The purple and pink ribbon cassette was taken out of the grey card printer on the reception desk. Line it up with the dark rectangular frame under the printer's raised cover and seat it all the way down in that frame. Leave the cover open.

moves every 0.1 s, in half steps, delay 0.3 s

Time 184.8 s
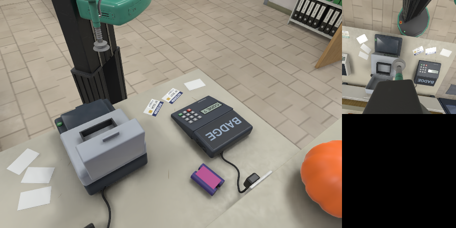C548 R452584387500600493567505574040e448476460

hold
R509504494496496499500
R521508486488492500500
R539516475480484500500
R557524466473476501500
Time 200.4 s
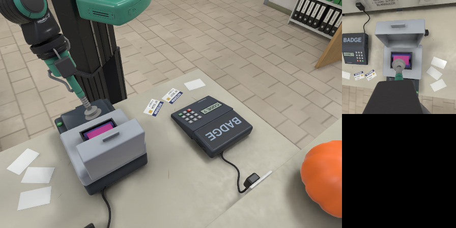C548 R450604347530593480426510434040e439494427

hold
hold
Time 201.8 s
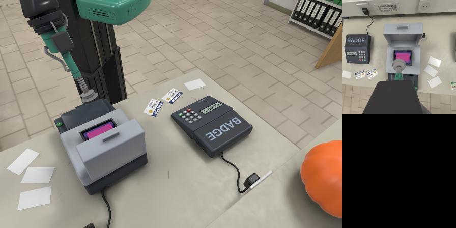C548 R449598351530592476426507433040e439490432

hold
hold
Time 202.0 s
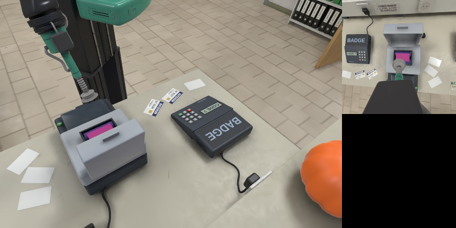C548 R449598351530592476426507433040e440490432

hold
hold
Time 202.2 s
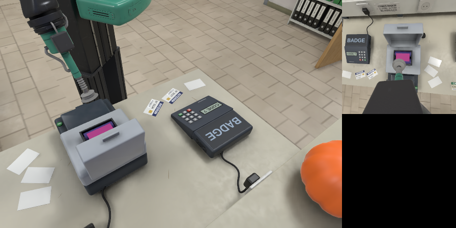C548 R450598351530592476426507433040e440490432

hold
hold
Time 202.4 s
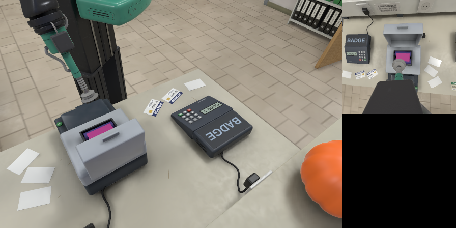C548 R450598351530592476426507433040e440490432

done
